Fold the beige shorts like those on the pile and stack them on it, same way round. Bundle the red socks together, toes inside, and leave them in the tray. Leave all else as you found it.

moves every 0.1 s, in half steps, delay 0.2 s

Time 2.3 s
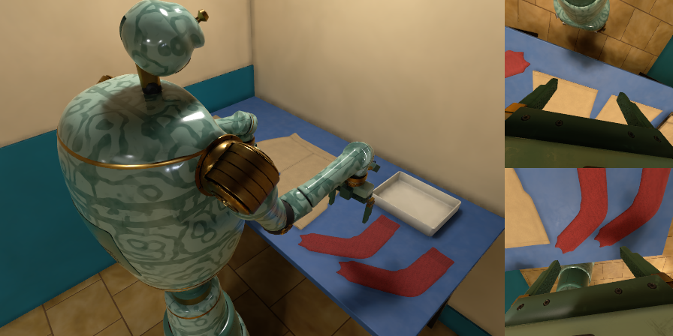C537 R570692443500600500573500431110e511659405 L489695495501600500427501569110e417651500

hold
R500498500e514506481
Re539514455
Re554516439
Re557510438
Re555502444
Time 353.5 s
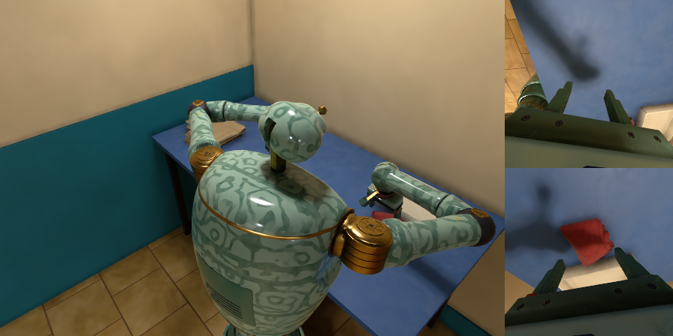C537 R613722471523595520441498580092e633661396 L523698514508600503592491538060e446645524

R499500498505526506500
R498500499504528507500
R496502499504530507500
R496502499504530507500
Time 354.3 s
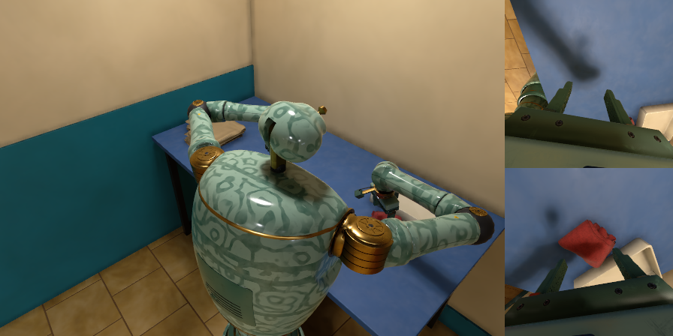C537 R612723471520596517478488597085e633661397 L523698514508600503592491538060e446645524

R498504499504532507500
R498504499504532507500
R498504499504532507500
R499504498506534508500
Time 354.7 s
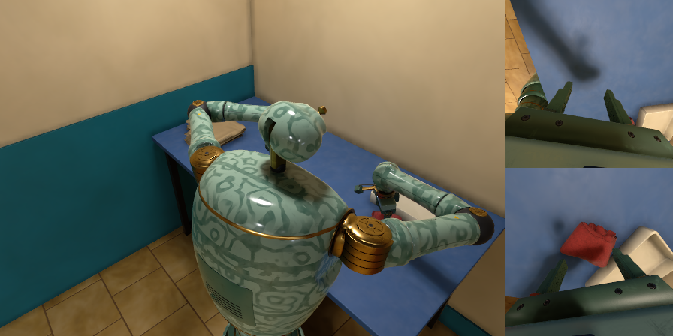C537 R612724471519597516502483599085e633661397 L523698514508600503592491538060e446645524

R499506498505532506500
R498506499505530506500
R498508499505530506500
R500508500505530506500
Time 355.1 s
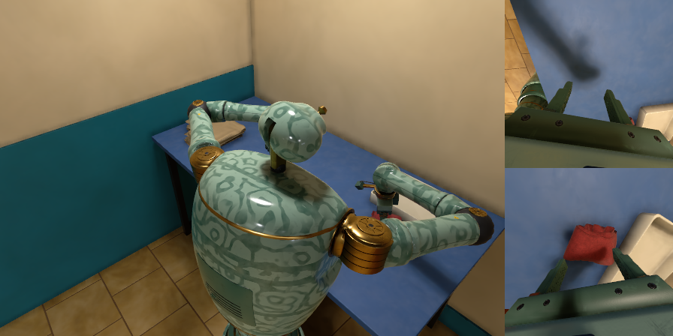C537 R612725471517597515529480594085e633662397 L523698514508600503592491538060e446645524

R500508500505528506500
R500508500503526505500e499496504
R500508500503524505500
R500506500503522505500
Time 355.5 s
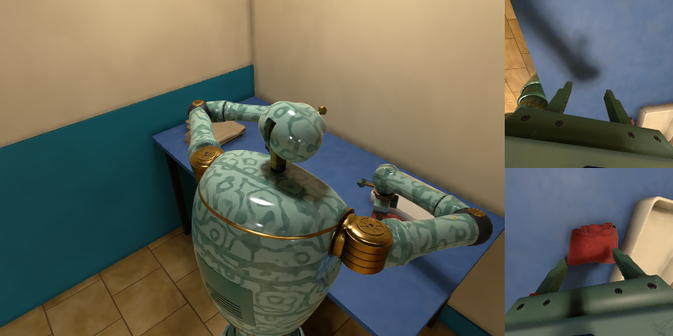C537 R612727471516598515549479585085e633662398 L523698514508600503592491538060e446645524

R498508499503522505500
R500508500503520503500
R500506500503516503500
R500506500503514503500
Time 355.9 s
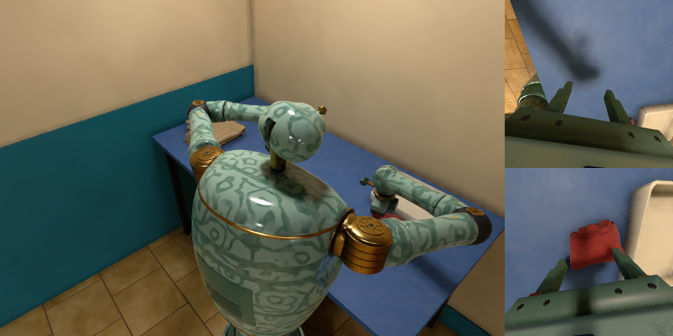C537 R612729471515598514563480575085e632663398 L523698514508600503592491538060e446645524

R500510500
R502516501
R501524502500500500500
R503528503
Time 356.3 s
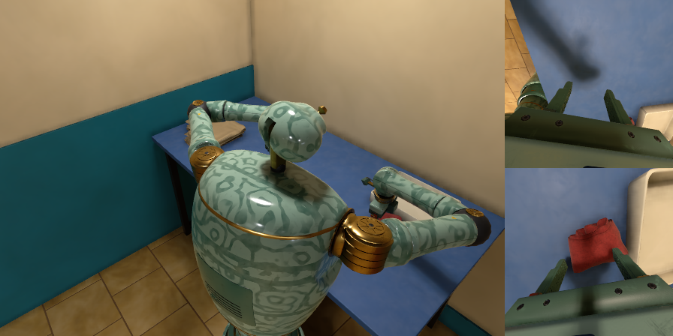C537 R612731471515598515569479569085e632663398 L523698514508600503592491538060e446645524

R505530504
R503530503
R503524503
R501520502
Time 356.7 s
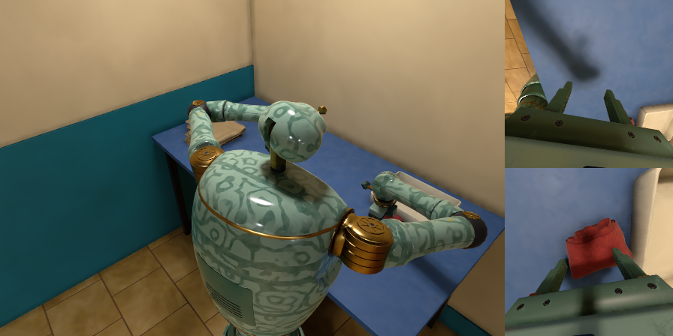C537 R613737472515598514569479569085e631668399 L523698514508600503592491538060e446645524

hold
R500504500
hold
hold
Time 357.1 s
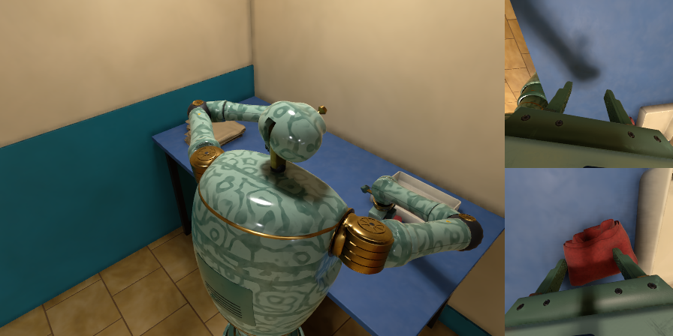C537 R613741473515598514569479569085e631669399 L523698514508600503592491538060e446645524

hold
hold
R500500500
R500502500
hold
R500502500
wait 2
